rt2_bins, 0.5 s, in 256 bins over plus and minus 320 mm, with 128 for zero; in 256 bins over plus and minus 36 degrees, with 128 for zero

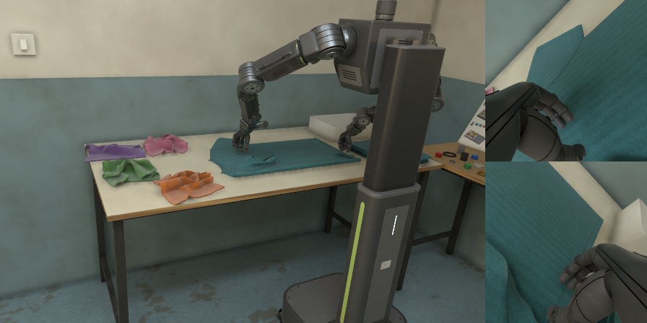R 409 -241 34, -12 0 -99, 99 0 -12, 31, tips 13 18 104, 18 61 105, 3 61 105, -11 61 102, -23 63 92. L 548 249 36, -12 0 -99, -99 0 12, 30, tips 13 -18 104, 18 -61 106, 4 -60 105, -11 -61 102, -23 -63 92. Base. Camera -1038 1078 658, 83 -43 -36, -44 -90 6

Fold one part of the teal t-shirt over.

0 142 128 147 129 112 128 158 128 128 128 128 128 128 128 128 128 128 128 128 128 128 128 139 128 145 129 112 128 160 128 128 128 128 128 128 128 128 128 128 128 128 128 128 128 128 128 128
